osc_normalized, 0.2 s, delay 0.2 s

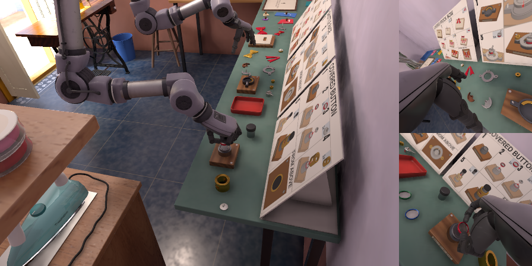R 388 -334 65, 0 0 -100, 100 0 0, 12, tips 15 26 109, 22 62 110, 5 45 63, -12 43 56, -28 40 51. L 487 212 133, 0 0 -100, -77 -64 0, 96, tips 15 12 123, 26 -105 124, 5 -106 125, -16 -106 122, -40 -102 103. Base. Camera 390 -1017 696, -9 76 -65, 99 3 -10

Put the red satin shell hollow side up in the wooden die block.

[0.001, -0.004, -0.032, 0.000, 0.000, 0.000, 1.00, 0.000, 0.000, 0.000, 0.000, 0.000, 0.000, 0.000, 0.000, 0.000, 0.000, 0.000, 0.000, 0.000, 0.000, 0.000, 0.000, 0.000, 0.000, 0.000, 0.000, 0.000, -1.00, 0.000, 0.000, 0.000, 0.000, 0.000, 0.000, 0.000, 0.000, 0.000, 0.000, 0.000, 0.000, 0.000, 0.000, 0.000, 0.000, 0.000, 0.000]
